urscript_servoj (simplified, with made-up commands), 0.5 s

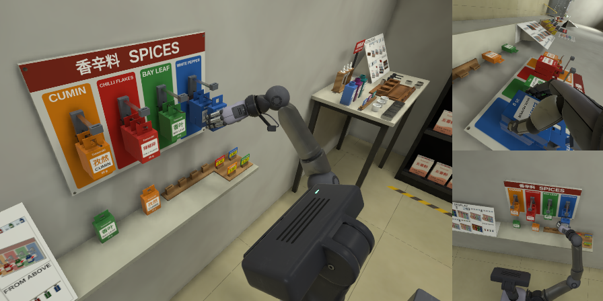R joints 133 56 98 67 -65 -77 -80, 537 -270 1105, 82 -11 -56, 13 99 0, 58, tips 13 5 105, 17 80 107, 3 72 105, -10 74 102. Torso joints 491. Base. Camera 32 271 1522, 53 -61 -58, -73 -68 4
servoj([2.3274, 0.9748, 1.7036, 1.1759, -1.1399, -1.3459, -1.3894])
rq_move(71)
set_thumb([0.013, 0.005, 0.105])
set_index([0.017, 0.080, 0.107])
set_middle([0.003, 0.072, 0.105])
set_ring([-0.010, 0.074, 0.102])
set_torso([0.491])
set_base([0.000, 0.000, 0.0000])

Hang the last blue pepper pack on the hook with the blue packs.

servoj([2.2757, 0.9208, 1.7045, 1.0712, -1.1038, -1.3248, -1.4915])
rq_move(117)
set_thumb([0.012, 0.013, 0.105])
set_middle([0.004, 0.067, 0.105])
set_ring([-0.010, 0.072, 0.102])
